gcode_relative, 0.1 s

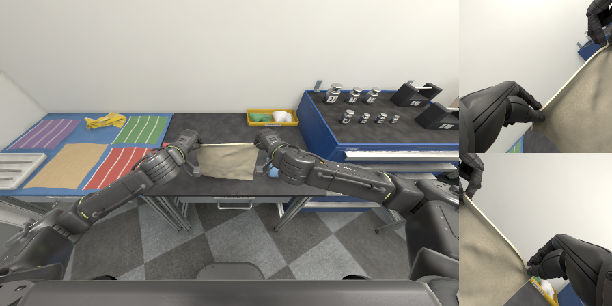R 508 -101 1046, 52 14 -84, 81 22 54, 0, tips 12 33 105, 19 41 105, 7 44 107, -9 36 47, -19 35 43. L 507 110 1045, 52 -14 -84, -81 21 -54, 0, tips 14 -33 106, 21 -43 106, 2 -40 105, -9 -36 47, -18 -35 43. Base. Head 0 50. Camera 130 0 1448, 64 0 -77, 0 -100 0

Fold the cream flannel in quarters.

T1 G91 G1 X7.8 Y-0.1 Z-5.2 A-0.4 B1.3 C0.0 S0.0
T2 G91 G1 X7.8 Y0.2 Z-5.0 A0.4 B1.3 C0.0 S0.0
